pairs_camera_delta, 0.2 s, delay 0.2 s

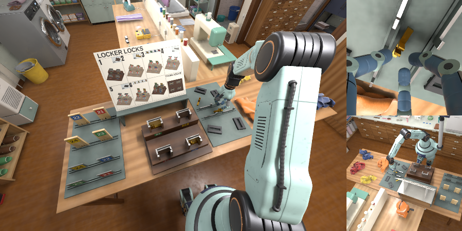R 303 -71 818, 0 57 82, -23 -80 56, 22, tips 0 -27 146, 13 8 146, -13 8 147. Base. Camera 715, 0 -56 -83

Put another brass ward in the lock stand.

position x=+1 y=+1 z=+4 rotation rx=+0.7 ry=+0.2 rz=+0.4 thumb thumb_x=+0 thumb_y=+0 thumb_z=+0 index index_x=+0 index_y=+0 index_z=+0 middle middle_x=+0 middle_y=+0 middle_z=+0
